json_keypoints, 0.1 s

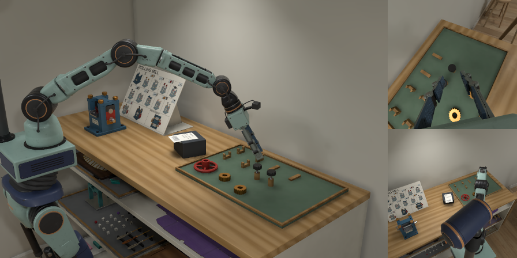R 630 -500 150, 34 -34 -87, -71 -71 0, 48. Base. Camera -519 -1542 830, 59 72 -36, 77 -63 -1
{"arm": {"points": [588.8, -458.8, 254.6, 654.1, -475.7, 149.7, 605.8, -524.1, 149.7]}, "base": [0.0, 0.0, 0.000]}

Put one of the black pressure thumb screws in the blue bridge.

{"arm": {"points": [589.9, -463.6, 253.3, 655.7, -481.7, 148.8, 607.5, -530.3, 149.3]}, "base": [0.0, -0.2, 0.000]}
